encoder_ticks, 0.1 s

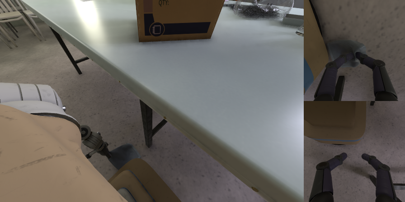R joints 34 120 -74 136 -20 18 105, 168 -383 433, 0 50 -87, 100 0 1, 37, tips 0 -27 146, 0 27 147. L joints -15 54 -32 99 -18 -36 -24, 113 396 142, 1 -2 -100, 5 100 -2, 2, tips 0 10 145, 0 -8 145. Torso joints 56. Head 45 50. Camera 179 54 911, 45 45 -77, 71 -71 0
2439,3414,1203,3592,1826,2250,3238,37,0,-27,146,0,27,147,1876,2659,1689,3179,1848,1635,1781,2,0,10,145,0,-8,145,56,2559,2616

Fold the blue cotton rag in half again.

2439,3414,1203,3592,1826,2250,3239,37,0,-28,146,0,27,147,1799,2779,1706,3295,1876,1668,1759,0,0,0,141,0,6,138,56,2558,2616
